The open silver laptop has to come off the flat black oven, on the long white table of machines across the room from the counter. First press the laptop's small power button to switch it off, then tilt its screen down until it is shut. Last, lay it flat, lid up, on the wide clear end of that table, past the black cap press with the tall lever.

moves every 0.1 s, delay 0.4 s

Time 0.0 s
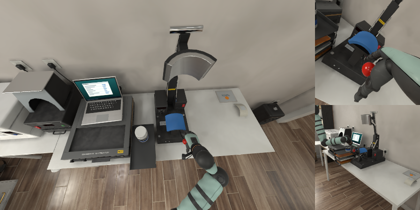C560 R546685283500600500493500600096t515488623i526605624m505606625r484606622l460602603e518648198 E496560

hold
E510499
E536497
E568494
E594491
E604490
E592492
E563495
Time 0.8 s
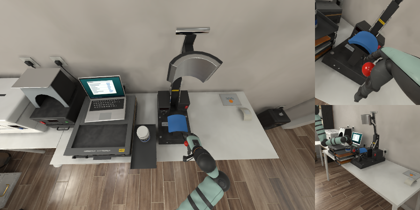C560 R550685279500600500501500600096t515488623i526605624m505606625r484606622l460602603e515648197 E501560

hold
hold
hold
hold
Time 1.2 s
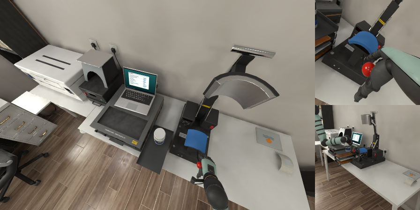C558 R564686253500600500542500591096t515488623i526605624m505606625r484606622l460602603e499648192 E524558

hold
hold
hold
R500496500e500496500
R500488500e500488500
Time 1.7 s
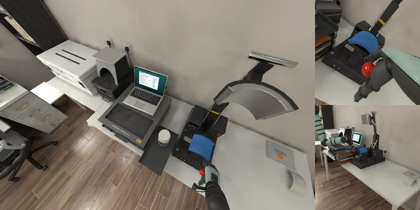C557 R565686248500600500548500588096t515488623i526605624m505606625r484606622l460602603e496648192 E529557

R500480500e501481500
R500476500e502479500
R500476500e502479500
R500479500e501479500
R500485500e497480499
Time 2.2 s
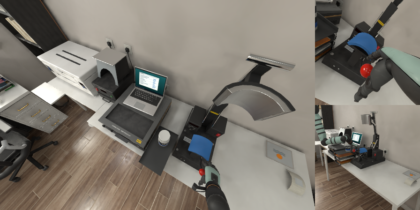C557 R565685248500600500548500588096t515488623i526605624m505606625r484606622l460602603e496649192 E529557

hold
hold
R500500500
hold
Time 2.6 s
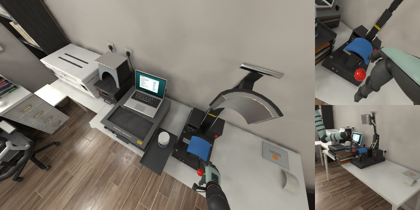C557 R566685248500600500548500588096t515488623i526605624m505606625r484606622l460602603e497649192 E529557

hold
R498498503
R497496508501500500500
R494493515502500501500
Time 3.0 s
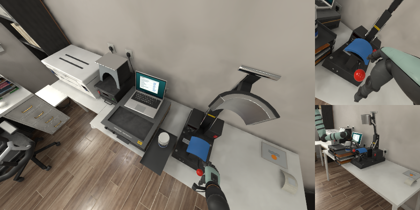C557 R565686248500600500548500588096t515488623i526605624m505606625r484606622l460602603e496648192 E529557

R491489521503500501500
R488486528504500501500
R484484533505499501500
R481482537506499501500
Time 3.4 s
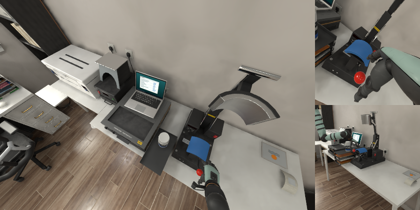C557 R564685251500600501548499587096t515488623i526605624m505606625r484606622l460602603e496648193 E529557

R478481538506500502500
R474481538506500502500
R473482538506500502500
R471484536506500503500
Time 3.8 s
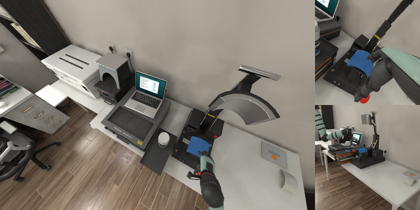C557 R559678264498600507548494588096t515488623i526605624m505606625r484606622l460602603e497648195 E529557

R469485535506499503500
R466488533506499503500
R464490531506500504500
R462493528506500504500
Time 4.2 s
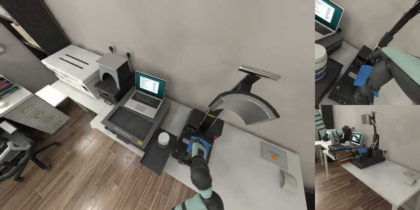C557 R547670281495599516548488587096t515488623i526605624m505606625r484606622l460602603e495648200 E529557

R461495527506500504500
R458499523506500504500
R457502521506500504500
R455507518505500505500
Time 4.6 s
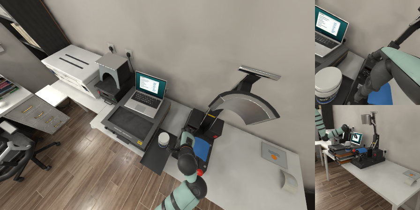C557 R532665296490597524548484586096t515488623i526605624m505606625r484606622l460602603e491649202 E529557

R455509515505501505500
R457511511504501504500
R461512507503500504500
R468511506503500504500
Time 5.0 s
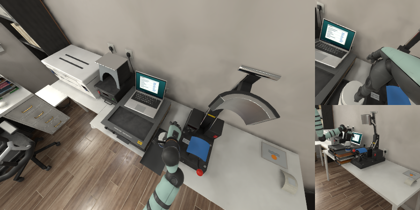C557 R513665307484594531549480585096t515488623i526605624m505606625r484606622l460602603e482650199 E529557

R475509504503501503500
R483506502502501502500
R490504501
R495502500
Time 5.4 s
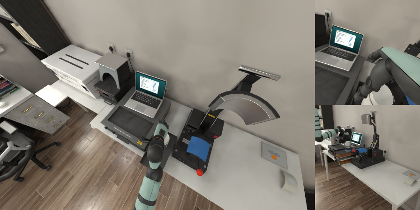C557 R494669311478591536551480584096t515488623i526605624m505606625r484606622l460602603e475651192 E529557

hold
R500500500
hold
hold
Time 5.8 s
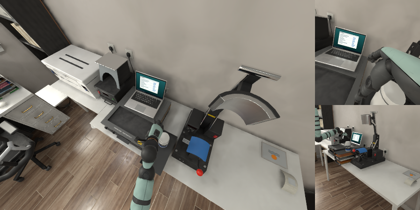C557 R488672312476589538552479583096t515488623i526605624m505606625r484606622l460602603e474651189 E529557

B506501500
B515502500
B526503500
B536504500
B545506500
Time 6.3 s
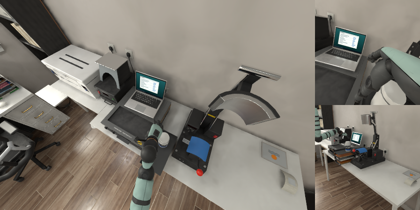C557 R488672312476589538552479583096t515488623i526605624m505606625r484606622l460602603e474651189 E529557

B553507499
B559508499
B563508500
B565508500
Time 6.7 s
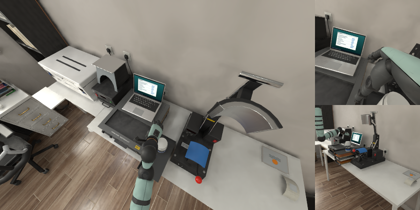C557 R488672312476589538552479583096t515488623i526605624m505606625r484606622l460602603e473651187 E529557

B565508499
B564508499
B561508500
B556507500
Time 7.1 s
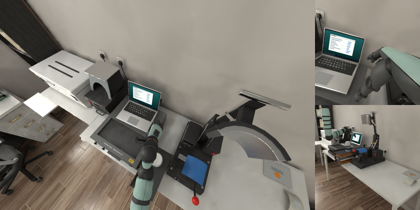C557 R488672312476589538552479583096t515488623i526605624m505606625r484606622l460602603e473651186 E529557

B549506500
B541506500
B532505500
R500500499500500501500 B523503499
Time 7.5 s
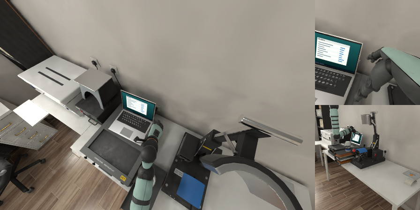C557 R488672312476589538552479583096t515488623i526605624m505606625r484606622l460602603e473651186 E529557

B512501499
hold
hold
hold
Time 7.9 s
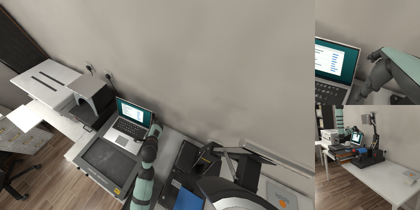C557 R488672312476589538552479583096t515488623i526605624m505606625r484606622l460602603e474651188 E529557

hold
hold
R500506502
R501514505
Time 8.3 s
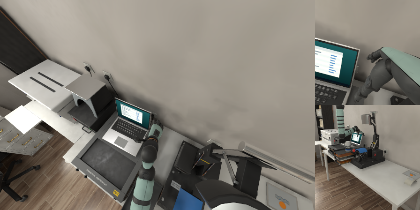C557 R488672312475589538553479583096t515488623i526605624m505606625r484606622l460602603e474651189 E529557

R501524508
R502533511
R502538513
R502540513
R502541513
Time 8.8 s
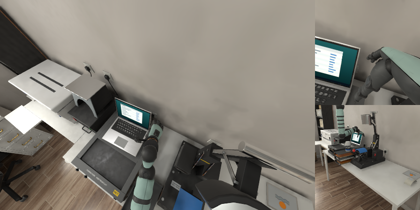C557 R488675313475589538552479583096t515488623i526605624m505606625r484606622l460602603e474651190 E529557

R502540513
R502539513
R502538512
R501534511
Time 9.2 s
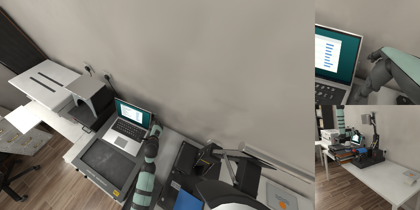C557 R489691318475589538552480583096t515488623i526605624m505606625r484606622l460602603e475651194 E529557

R500528509
R498519506
R496510505
R494504504
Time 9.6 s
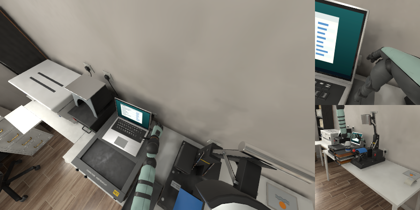C557 R490708324475589538552480583096t515488623i526605624m505606625r484606622l460602603e477650202 E529557

R493501504
R494500503
R497500501
R498500500
